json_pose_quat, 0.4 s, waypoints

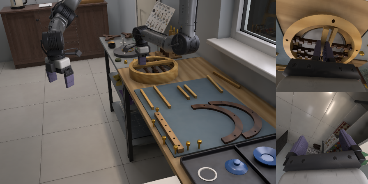R 558 -85 198, 0 0 -100, 0 100 0, 94. L -2 -53 93, 0 0 -100, -64 -77 0, 11. Base. Camera 1213 772 669, -72 -51 -46, -56 83 -4
{"right": {"position": [0.558, -0.085, 0.198], "rotation": [0.000, 0.000, 1.000, 0.000], "gripper": 0.094}, "left": {"position": [-0.002, -0.053, 0.093], "rotation": [0.000, -0.941, 0.339, 0.000], "gripper": 0.011}, "base": [0.000, 0.000, 0.000]}

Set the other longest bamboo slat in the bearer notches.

{"left": {"position": [-0.004, -0.052, 0.075], "gripper": 0.000}}
